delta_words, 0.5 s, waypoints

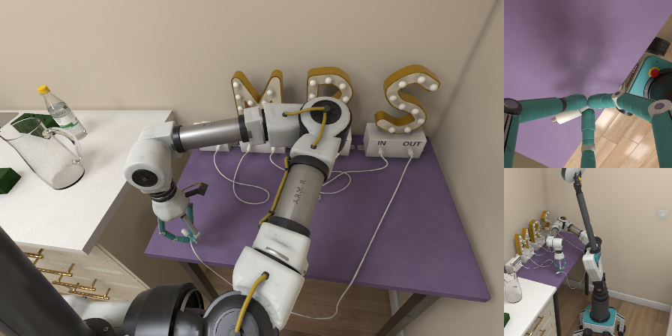R -254 640 363, -1 100 0, -16 0 -99, 3, tips 0 -8 199, 6 3 198, -8 5 199. Base. Camera 696, -9 72 69, 99 13 0

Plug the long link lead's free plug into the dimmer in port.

R left 10 up 10 away 115 tipaway 1 cw 20 close 3t500504499i495498498m509495497 B500500500
